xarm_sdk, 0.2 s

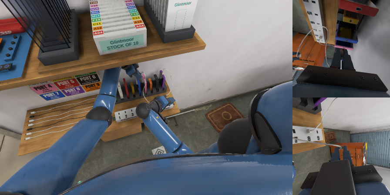R 408 -260 194, 30 -81 -51, 9 -51 86, 15. L 624 -126 217, 0 -49 -87, 100 1 0, 11. Base. Camera 95 -23 839, 50 -14 -86, -27 -96 0
right.set_servo_cartesian([407.5, -260.3, 194.1, 120.5, -4.7, 17.8])
right.set_gripper_position(135)
left.set_servo_cartesian([623.8, -126.2, 216.9, 179.9, 29.7, 90.3])
left.set_gripper_position(98)
base.move(0.0, 0.0, 0.0)

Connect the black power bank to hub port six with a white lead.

right.set_servo_cartesian([407.9, -258.0, 194.6, 120.4, -4.7, 17.8])
right.set_gripper_position(0)
left.set_servo_cartesian([624.1, -123.7, 217.0, 179.9, 29.8, 90.3])
left.set_gripper_position(0)
base.move(1.4, -34.1, 0.1)
